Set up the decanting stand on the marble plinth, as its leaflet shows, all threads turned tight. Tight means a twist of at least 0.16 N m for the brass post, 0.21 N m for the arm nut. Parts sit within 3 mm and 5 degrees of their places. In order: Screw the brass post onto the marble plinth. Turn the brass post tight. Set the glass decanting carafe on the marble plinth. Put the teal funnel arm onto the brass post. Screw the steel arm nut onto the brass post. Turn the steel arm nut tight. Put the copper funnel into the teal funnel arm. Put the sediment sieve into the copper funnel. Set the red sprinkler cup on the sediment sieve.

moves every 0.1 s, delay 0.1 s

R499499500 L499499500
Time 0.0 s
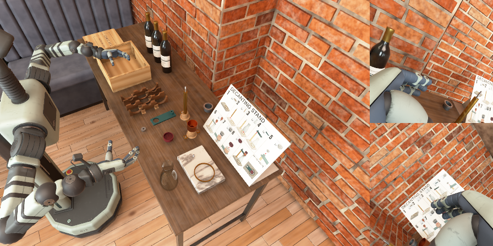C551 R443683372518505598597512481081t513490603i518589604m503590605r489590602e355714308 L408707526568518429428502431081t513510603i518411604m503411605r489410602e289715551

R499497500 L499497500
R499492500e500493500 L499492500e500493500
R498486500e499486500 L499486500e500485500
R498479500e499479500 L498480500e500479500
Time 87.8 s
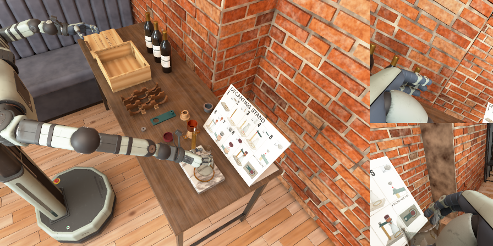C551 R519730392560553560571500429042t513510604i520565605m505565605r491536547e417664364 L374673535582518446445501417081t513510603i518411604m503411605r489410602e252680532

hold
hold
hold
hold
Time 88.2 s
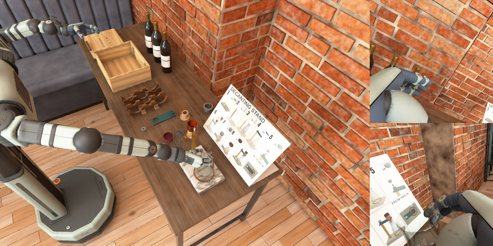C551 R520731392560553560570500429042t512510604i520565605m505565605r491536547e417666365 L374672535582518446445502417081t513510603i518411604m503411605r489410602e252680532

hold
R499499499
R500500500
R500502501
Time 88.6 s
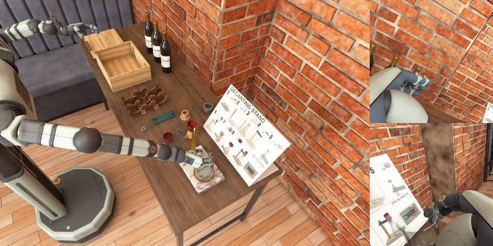C551 R520731392560553560570500429043t512510604i520565605m505565605r491536547e417666365 L374673535582518446445502417081t513510603i518411604m503411605r489410602e252680532

R500503500
R499503500
R498503500
R498503500
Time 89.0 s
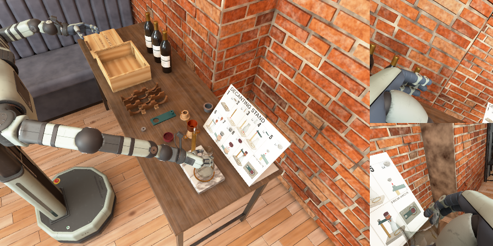C551 R520733392560553560570500429042t513510604i520565605m505565605r491536547e417668367 L374673535582518446445502417081t513510603i518411604m503411605r489410602e252680532

R498498499500500500500
hold
R499498500
hold
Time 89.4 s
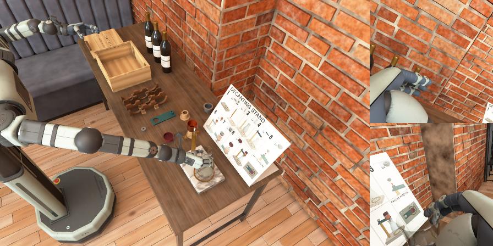C551 R520733392560553559570500429042t513510604i520565605m505565605r491536547e417668367 L374673535582518446445502417081t513510603i518411604m503411605r489410602e252680532

hold
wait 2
R499499500t501507500i499497500m500497500
Rt500499500i500501500m500500501
R498499500m500501500
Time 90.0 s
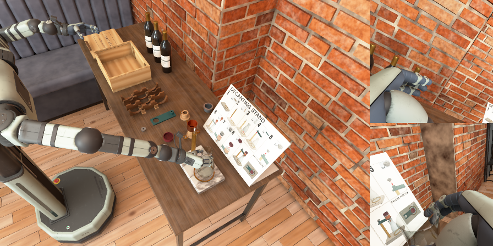C551 R520733392560553559570500429043t513510604i520566605m505565605r491536547e417668367 L374673535582518446445502417081t513510603i518411604m503411605r489410602e252680532

hold
Rt500499500i500501500m500501499
Ri500502500m500501500
Rt500495500i500506500m500506500r500500501
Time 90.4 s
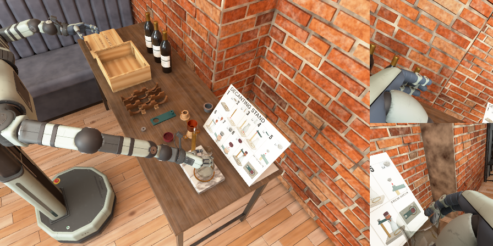C551 R520733392560553559570500429047t513508604i520568605m505568605r491536547e417668367 L374672535582518446445502417081t513510603i518411604m503411605r489410602e252680532

Rt500493500i500509500m500511500r500499504
Rt500490500i500510500m500512500r500498505
Rt500492500i500509500m500510500r500498506
Rm500505500r500499505
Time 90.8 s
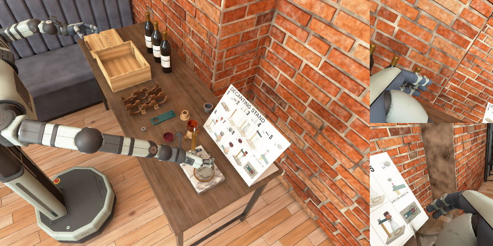C551 R520733392560553560570500429066t513500604i520578605m505579605r492534551e417668367 L374673535582518446445502417081t513510603i518411604m503411605r489410602e252680532

Rr500500504
hold
Rr500500502
R497497498r500500502
R494495494
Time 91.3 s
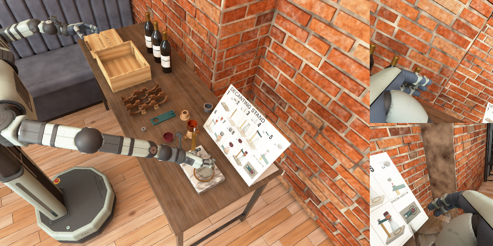C551 R520733392560553559570500429073t513496604i520582605m505582605r492534555e417668367 L374673535582518446445502417081t513510603i518411604m503411605r489410602e252680532

R489490488
R482485481r500500499
R478482477
R476482476
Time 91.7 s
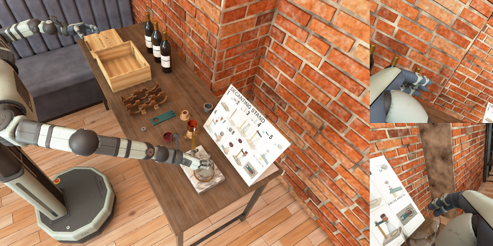C551 R515728387561553559570500429073t513496604i520582605m505582605r491534556e414659356 L374673535582518446445501417081t513510603i518411604m503411605r489410602e252680532

R480485481
R487489487
R493494493
hold
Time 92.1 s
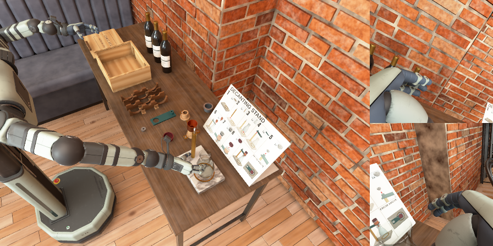C551 R508723380561553560570500429073t513496604i520582605m505582605r492534556e411655348 L374672534582518446445502417081t513510603i518411604m503411605r489410602e252680532

hold
hold
R499500500t500501500
R502503503t500504500i500497500m500497500
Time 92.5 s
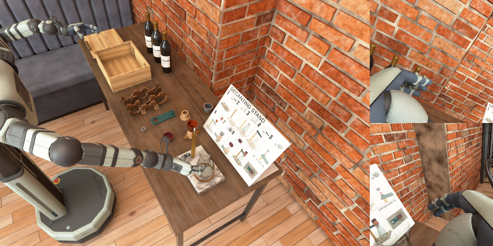C551 R508723380560553560570500429073t513496604i520582605m505582605r492534556e410655347 L374673535582518446445501417081t513510603i518411604m503411605r489410602e252680532

R508508507t500505500i500495500m500495500
R515515513t500504500
R520519518t500505500i499498500m500498500
R520519519t500501500i500499500m500499500
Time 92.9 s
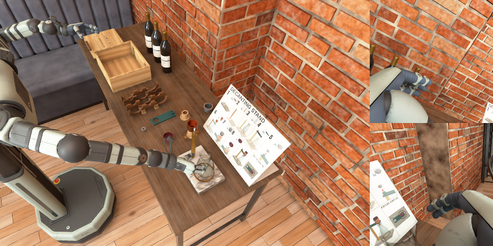C551 R514729385560553560570500429063t513502604i520577605m505577605r492534556e415661356 L374672535582518446445502417081t513510603i518411604m503411605r489410602e252680532

R516515517500500500500
R511510513
R507507509
R503503504
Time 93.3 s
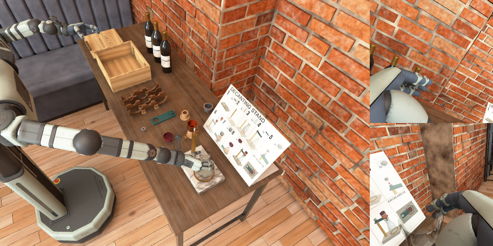C551 R520734390560553560571500429062t513502605i520577605m505577605r492534556e417669366 L374673535582518446445502417081t513510603i518411604m503411605r489410602e252680532

hold
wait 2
Rt500503500i500497500m500497500
Rt500505500i500495500m500495500
Rm500495500
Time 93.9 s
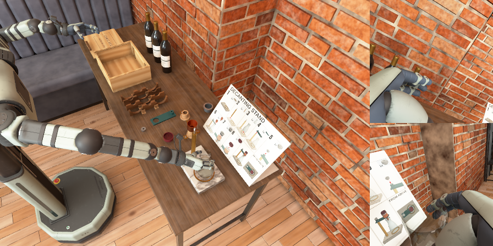C551 R520735391560553560570500429059t513504605i520575605m505575605r492534556e417669366 L374672535582518446445502417081t513510603i518411604m503411605r489410602e252680532

Rt500505500i500495500m500495500
Rt500504500i500495500m500495500
Rt500504500i500495500m500495500
Rt500504500i500495500m500495500
